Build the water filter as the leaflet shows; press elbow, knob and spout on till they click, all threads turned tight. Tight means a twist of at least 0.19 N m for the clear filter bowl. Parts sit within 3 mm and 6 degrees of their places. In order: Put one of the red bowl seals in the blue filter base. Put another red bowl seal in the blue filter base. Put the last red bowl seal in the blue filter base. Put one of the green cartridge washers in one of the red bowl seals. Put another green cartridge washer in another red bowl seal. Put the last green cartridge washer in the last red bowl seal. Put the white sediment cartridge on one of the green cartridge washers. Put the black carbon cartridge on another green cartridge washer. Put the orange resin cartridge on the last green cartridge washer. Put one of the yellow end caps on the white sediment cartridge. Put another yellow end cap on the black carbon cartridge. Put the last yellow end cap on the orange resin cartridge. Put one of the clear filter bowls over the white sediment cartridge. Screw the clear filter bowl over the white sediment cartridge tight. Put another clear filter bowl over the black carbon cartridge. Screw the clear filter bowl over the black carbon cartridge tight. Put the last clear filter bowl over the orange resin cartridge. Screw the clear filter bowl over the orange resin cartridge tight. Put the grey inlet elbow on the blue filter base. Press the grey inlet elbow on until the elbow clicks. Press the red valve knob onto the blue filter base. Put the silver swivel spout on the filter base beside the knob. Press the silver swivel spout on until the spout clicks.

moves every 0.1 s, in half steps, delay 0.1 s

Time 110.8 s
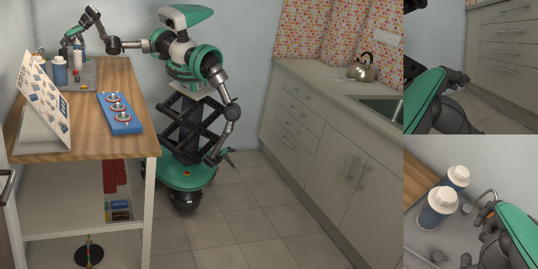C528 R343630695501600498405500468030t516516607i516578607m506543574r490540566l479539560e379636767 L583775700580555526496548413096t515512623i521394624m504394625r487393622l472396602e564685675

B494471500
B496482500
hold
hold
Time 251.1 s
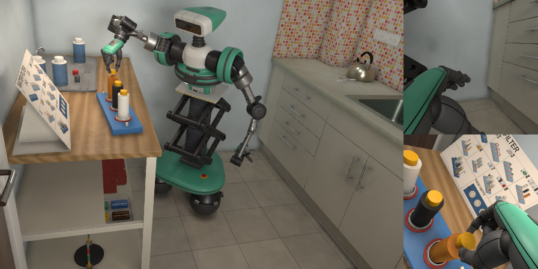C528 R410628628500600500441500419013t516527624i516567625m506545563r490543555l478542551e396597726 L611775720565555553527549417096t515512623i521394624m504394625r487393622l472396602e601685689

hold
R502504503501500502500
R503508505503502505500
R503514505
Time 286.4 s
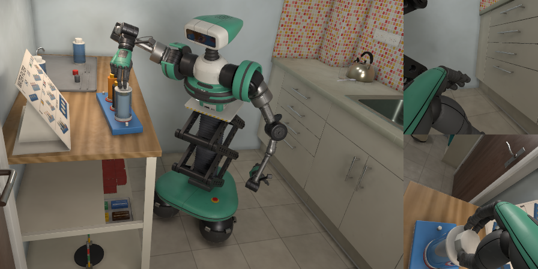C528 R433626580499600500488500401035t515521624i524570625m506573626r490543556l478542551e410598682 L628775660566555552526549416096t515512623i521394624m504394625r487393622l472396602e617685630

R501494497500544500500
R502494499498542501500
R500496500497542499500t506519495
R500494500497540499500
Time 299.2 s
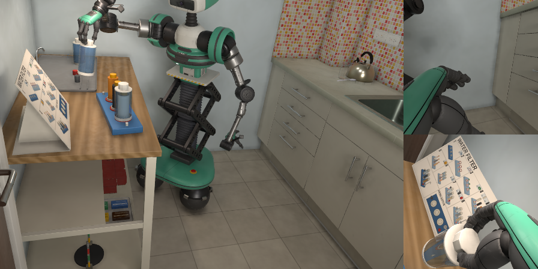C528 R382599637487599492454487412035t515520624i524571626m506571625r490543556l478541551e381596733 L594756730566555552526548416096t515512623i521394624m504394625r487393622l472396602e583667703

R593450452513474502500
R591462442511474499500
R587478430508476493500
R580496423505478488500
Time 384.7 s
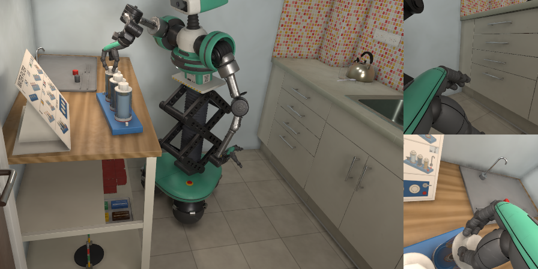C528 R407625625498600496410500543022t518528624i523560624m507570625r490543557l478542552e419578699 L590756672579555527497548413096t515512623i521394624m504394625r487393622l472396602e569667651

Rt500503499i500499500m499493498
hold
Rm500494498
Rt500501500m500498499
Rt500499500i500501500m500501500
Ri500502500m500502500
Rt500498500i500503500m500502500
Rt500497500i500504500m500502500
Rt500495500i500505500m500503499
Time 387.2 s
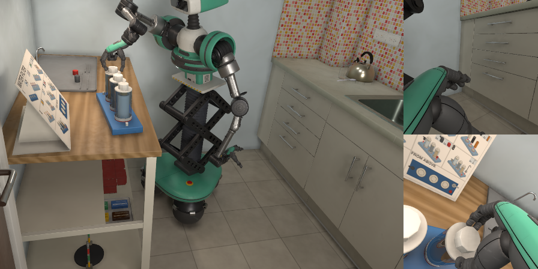C528 R411626629500600501400500491053t515513624i523581625m507581625r490540566l479539560e408573713 L590756672579555527497548413096t515512623i521394624m504394625r487393622l472396602e569667651

R498498501499414498500
R500498500499458498500
hold
hold
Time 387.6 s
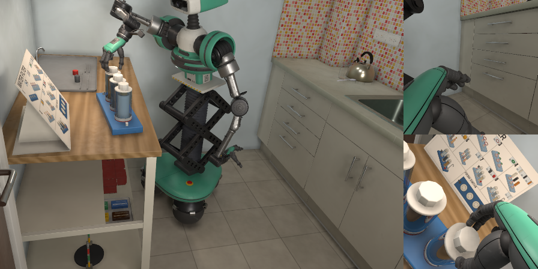C528 R410626629500600501428501430053t515513624i523581625m507581625r490540566l479539560e399577726 L590756673579555527497548413096t515512623i521394624m504394625r487393622l472396602e569667651

hold
hold
hold
R498502501
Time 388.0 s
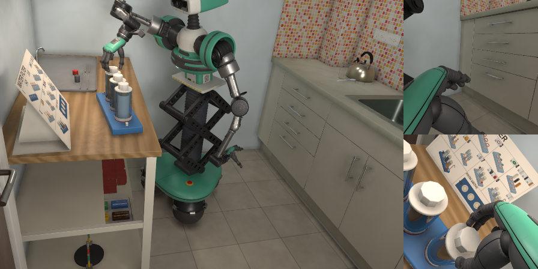C528 R411626629501600501429501430053t515513624i523581625m507581625r490540566l479539560e399577726 L590756672579555527497548413096t515512623i521394624m504394625r487393622l472396602e569666651

hold
hold
hold
R496500497498500501500
Rt500503500i500497500m500497500
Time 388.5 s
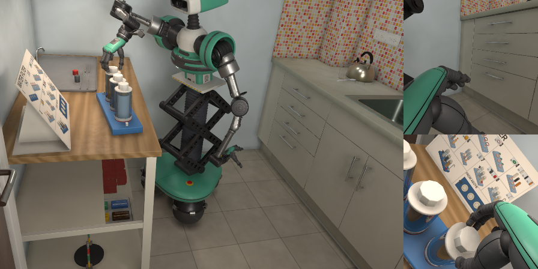C528 R410626629501600501428501430053t515513624i523581625m507581625r490540566l479539560e399577727 L590756672579555527497548413096t515512623i521394624m504394625r487393622l472396602e569667651

R496500497t500509500i500492500m500492500
Rt500512500i500488500m500488500
Rt500511500i500489500m500488500
R500498500t500501499i500501500m500500499
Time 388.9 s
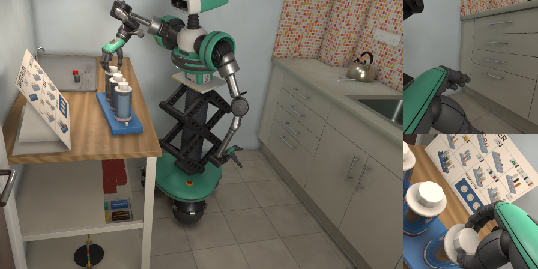C528 R410626629500600500428500430038t515520625i523573625m507573626r490540566l479539560e399578726 L590756672579555527497548413096t515512623i521394624m504394625r487393622l472396602e569667651

Rt501510497i500499499m500498498r500501498l500501498
Rt501519495i499494498m499494497r500500497l501500497
Rt502522495i499491498m499491497l501500497
Rt501522495i499489498m499489497r500500497l501501497
Rm500489497r500500497l501500497
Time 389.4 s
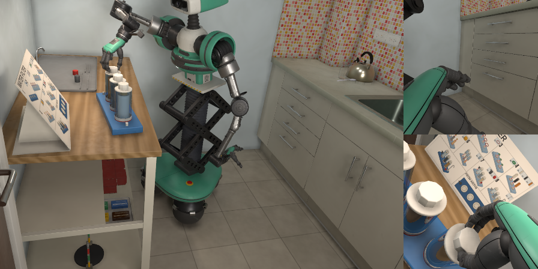C528 R410626629500600500428500430036t515521624i523573625m506573625r490540563l479539557e399578726 L590756672579555527497548413096t515512623i521394624m504394625r487393622l472396602e569667651

Rr500500497l500500498
Rr500500497l500500498
Rt502522494r500500497l500500498
hold
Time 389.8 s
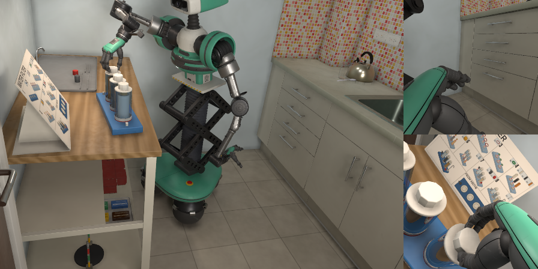C528 R410626629500600500428500430036t515521624i524572625m506572625r491540560l479539554e399578726 L590756672579555527497548413096t515512623i521394624m504394625r487393622l472396602e569667651

Rr499501498l500501498
hold
R500498500500506500500
R500498500498510501500r500501499l500501499
R500498500498514501500
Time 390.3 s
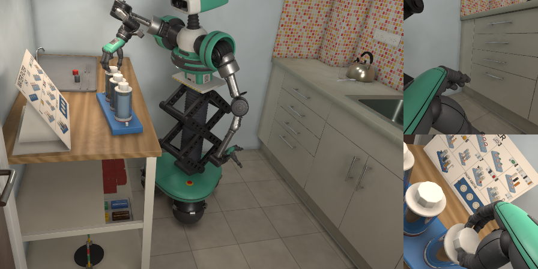C528 R410626629500600500427500432036t515521624i524572625m506572625r490541557l479541552e399577726 L590756672579555527497548413096t515512623i521394624m504394625r487393622l472396602e569666651

R500498500500516500500
R500498500500516500500r500502499
R498498501500516500500
R498498501500516500500
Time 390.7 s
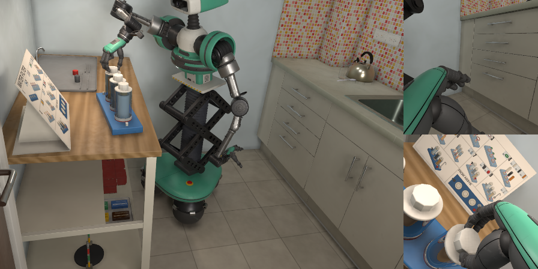C528 R410626629500600499421500439035t512521624i524572625m507572625r490542556l478541551e400577724 L590756672579555527497548413096t515512623i521394624m504394625r487393622l472396602e569666651

R498498501500516500500t507522495
R498498501501512502500
R498500501500500500500t510522494
hold
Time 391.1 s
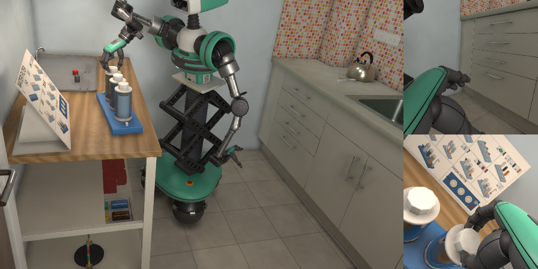C528 R410626628499600500416499446035t510521624i524571625m507573625r490543556l478541551e402576722 L590756672579555527497548413096t515512623i521394624m504394625r487393622l472396602e569666651

hold
Rt510523494
hold
Rt510521495i498492498m499490497
Rt505509499i499496500m500495499
Rt500499500i500501500m500501500
Rt500499500
Rt500499500i500502500m500502500
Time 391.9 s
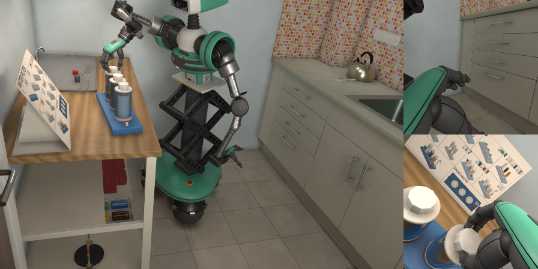C528 R410626628500600499417500444038t511519624i525572625m507573625r490543556l478541551e401577723 L590756672579555527497548413096t515512623i521394624m504394625r487393622l472396602e569667651

Rt500499500i500502500m500502500
Rt500497500i500504500m500504500
Rt502493500i500506500m500506500r500498504l500500503
Rt503495500r500499504l500499503
Rt503497500i499504500r500498507l501498506
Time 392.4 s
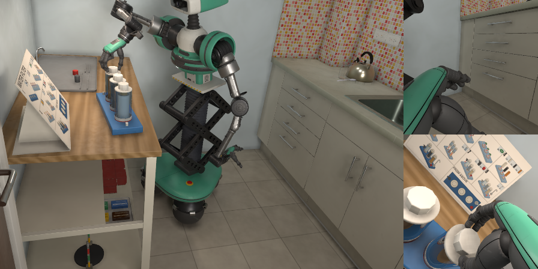C528 R410626629500600499417500444046t511516624i525576625m507578625r490542557l478541552e401577723 L590756672579555527497548413096t515512623i521394624m504394625r487393622l472396602e569667651

R503498501t502500500
R503480501m499500500r500500504l500500503
R500454500r500500502l500500502
R500452500r500500502l500500502
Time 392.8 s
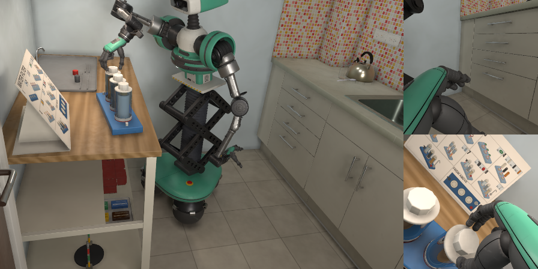C528 R410624629500600499417500444052t514513624i524580625m506580625r490541564l478540557e401576723 L590756672579555527497548413096t515512623i521394624m504394625r487393622l472396602e569667651

R500474500
Rr500500502
hold
hold
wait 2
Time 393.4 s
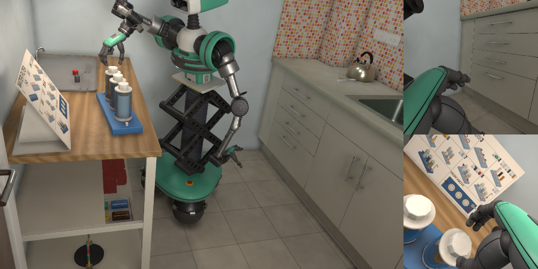C528 R410619628500600499417500444052t514513624i524580625m506580625r490541566l479539559e402574723 L590756672579555527497548413096t515512623i521394624m504394625r487393622l472396602e569667651

hold
R502498499
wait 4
Rt501496501i499505501m500493497
Rt500488502i496514502m499475484
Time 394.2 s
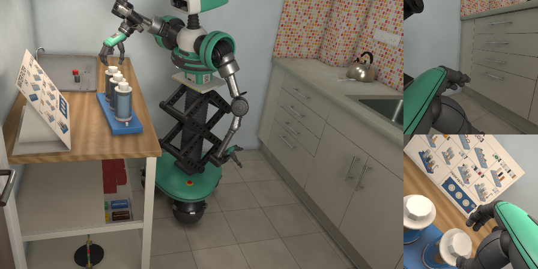C528 R410619628500600499417500444052t514513624i524580625m506580625r490541566l479539559e402574723 L590756672579555527497548413096t515512623i521394624m504394625r487393622l472396602e569667651

Rt500480500i494521500m499465465
Rt501479498i494519497m500473458
Ri495511497m501488467
hold
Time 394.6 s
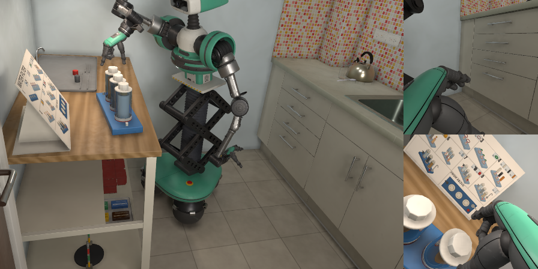C528 R410619628500600499417500444066t515492624i517602625m505544585r490541566l479539559e402574723 L590756672579555527497548413096t515512623i521394624m504394625r487393622l472396602e569667651

Rm501500493
hold
R500494500500498500500t500503501i500496501m500500499
R500478500501490502500t500509501i500490501
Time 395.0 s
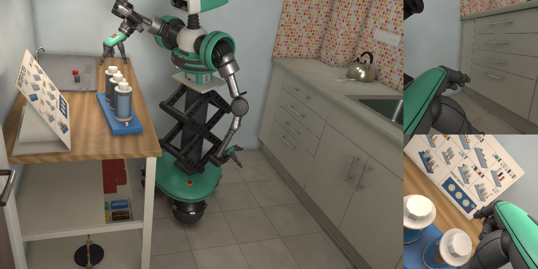C528 R410619628500600499417500444072t516488623i515605624m506544574r490541566l479539559e402574723 L590756672579555527497548413096t515512623i521394624m504394625r487393622l472396602e569667651

R498458501501482506500t500511501i500489501
R495438503503472510500t500512500i500487500e504476516
R488426502504466511500t499511500i499487500
R475430505504462511500t499512500i499487500
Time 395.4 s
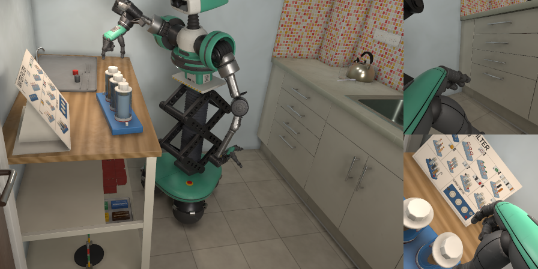C528 R409610629496600501426497433051t516501624i515590625m506544574r490541566l479539559e402572725 L590756672579555527497548413096t515512623i521394624m504394625r487393622l472396602e569666651

R454444508504460511500t500514500i500487500
R427462513504462511500t500512500i500495500
R408478520504462511500t500504500i500495500
R404490533504462511500t500502500
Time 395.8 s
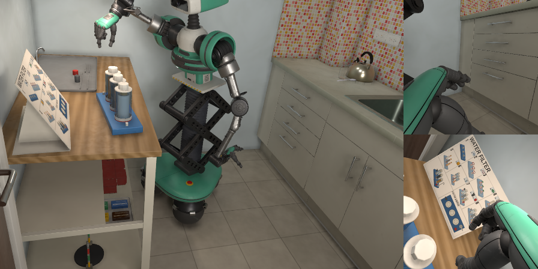C528 R398600630488599501447495416030t515516624i515577625m506544574r490541566l479539559e401571730 L590756672579555527497548413096t515512623i521394624m504394625r487393622l472396602e569666651

R412496547504460511500t500502500e475524565
R433500568504460511500t500500499
R454502586504460511500t500507499i501492499m500500499r500500499l500500499
R474506597504462511500t500502500i500499500m500499500l500499500
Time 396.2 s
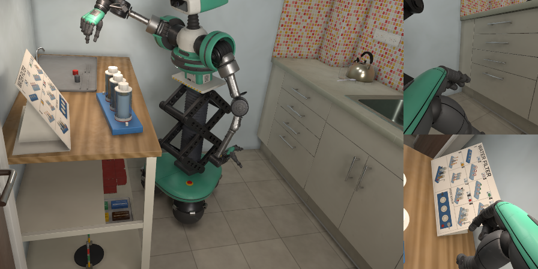C528 R382599641480598500472494404027t515517624i515575625m506544574r490541566l479539559e395576743 L590756672579555527497548413096t515512623i521394624m504394625r487393622l472396602e569667651

R487518595506462510500t501508499i501493499m500500499
R495534576507462512500t500499501i500503501m500500501
R496552555507460512500r500500501
R500568532506460510500e500534544
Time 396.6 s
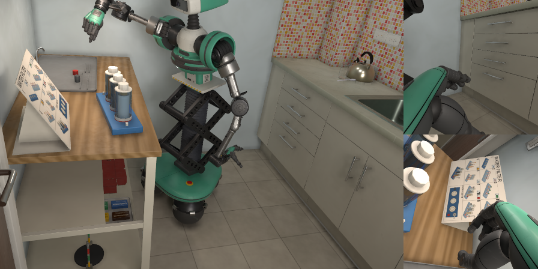C528 R380604658472596496499496400021t515522624i516572625m506543574r490540566l478539559e393584761 L590756673579555527497548413096t515512623i521394624m504394625r487393622l472396602e569666651

R500574516505464509500e500530532
R501566506504470507500t500499500
R501548502503480505500
R500524500502490503500
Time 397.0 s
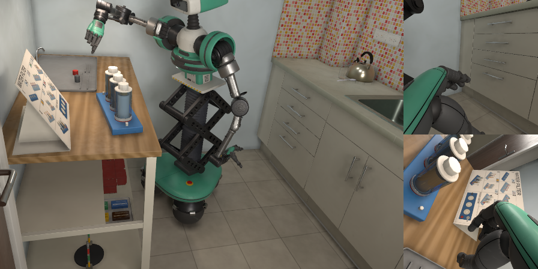C528 R380617661468594492523499403024t515519625i515574626m506543575r490540566l478539559e393590768 L590756672579555527497548413096t515512623i521394624m504394625r487393622l472396602e569667651

R500506500501496502500
hold
hold
hold
Re498510497
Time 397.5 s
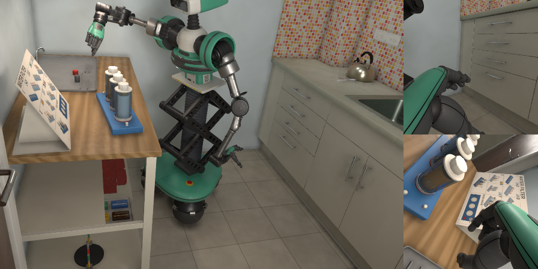C528 R379619661467594491526500403025t515519625i515574626m506543575r490540566l478539559e393592768 L590756672579555527497548413096t515512623i521394624m504394625r487393622l472396602e569667651

R502500499e495526496
Re493538492
Re493544488
Re494548485
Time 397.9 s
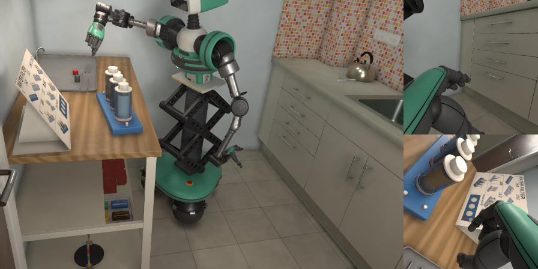C528 R380619661467594491526500403025t515519625i515574626m506543575r490540566l478539559e392596767 L590756672579555527497548413096t515512623i521394624m504394625r487393622l472396602e569666651

R500500500499500498500e496548484
R500500500e497548483
Re498548480
Re500550475
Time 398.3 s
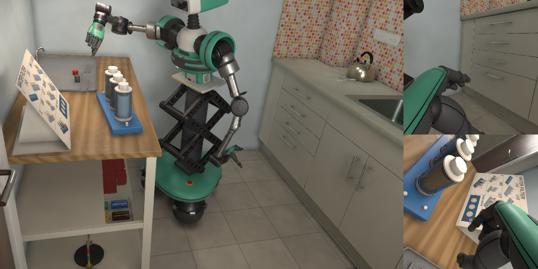C528 R380619661468594491526500403025t515519625i515574626m506543575r490540566l478539559e391605764 L590756672579555527497548413096t515512623i521394624m504394625r487393622l472396602e569666651

Re500542479
R500500500500502500500
hold
hold
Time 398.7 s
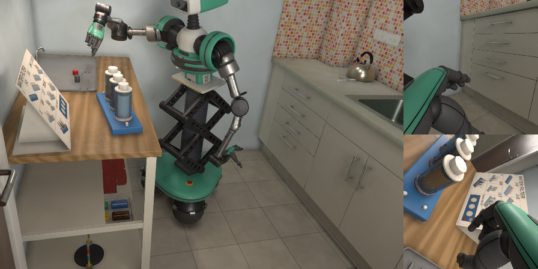C528 R379619661467594491525500403025t515519625i515574626m506543575r490540566l478539559e391613760 L590756672579555527497548413096t515512623i521394624m504394625r487393622l472396602e569667651

R493516508499492503500
R487538517497484504500
R476564527494474506500
R470578536492468507500
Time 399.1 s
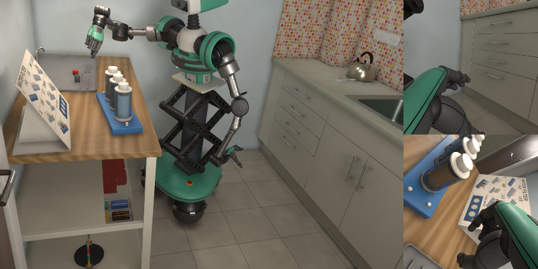C528 R378624663466593488532499405025t515519625i515574626m506543575r490540566l478539559e391614763 L590756672579555527497548413096t515512623i521394624m504394625r487393622l472396602e569667651

R465588540492466507500
R464586541492464507500
R460574543491464508500
R459560546491464508500
